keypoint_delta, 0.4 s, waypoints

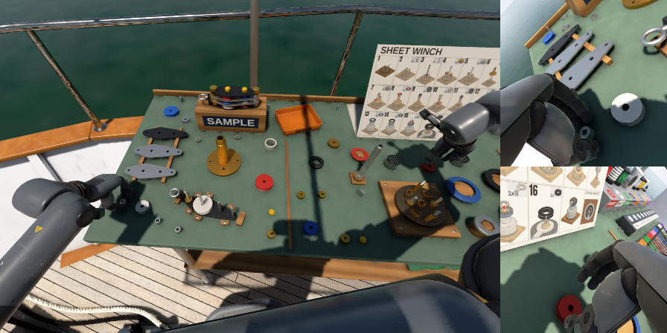R 588 559 440, 0 100 0, 93 0 36, 47, tips 17 15 123, 26 78 125, 6 78 124, -13 40 67. L -373 593 305, -1 100 -1, -17 -2 -99, 25, tips 17 -26 123, 25 -67 124, 6 -67 124, -13 -40 67. Base. Head -10 54. Camera 609, 0 81 59, 100 0 0

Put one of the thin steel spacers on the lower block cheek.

R500500500505499501496499498t500500500i500500500m500500500r500500500 L500500500501500507498500491t500495500i500505500m500504500r500500500
